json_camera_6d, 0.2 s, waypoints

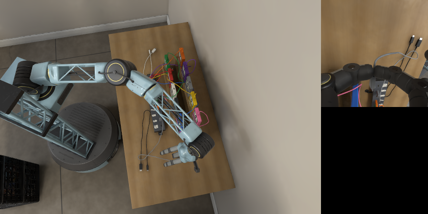R 116 247 1215, -19 33 93, -96 15 -25, 0, tips 0 -13 158, 30 98 174, 0 7 160, -30 103 173. Base. Camera 1420, 0 -35 -94
{"arm": {"position": [0.116, 0.247, 1.215], "rotation": [0.224, 0.931, -0.286, -0.956, 0.154, -0.248], "gripper": 0.000, "thumb": [0.000, -0.013, 0.158], "index": [0.030, 0.098, 0.174], "middle": [0.000, 0.007, 0.160], "ring": [-0.030, 0.103, 0.173]}, "base": [0.000, 0.000, 0.000]}

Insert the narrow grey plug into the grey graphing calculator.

{"arm": {"position": [0.094, 0.235, 1.176], "rotation": [0.505, 0.807, -0.306, -0.845, 0.389, -0.368], "gripper": 0.000, "thumb": [0.000, -0.008, 0.155], "index": [0.030, 0.096, 0.176], "middle": [0.000, -0.001, 0.155], "ring": [-0.030, 0.099, 0.175]}, "base": [0.000, 0.000, 0.000]}
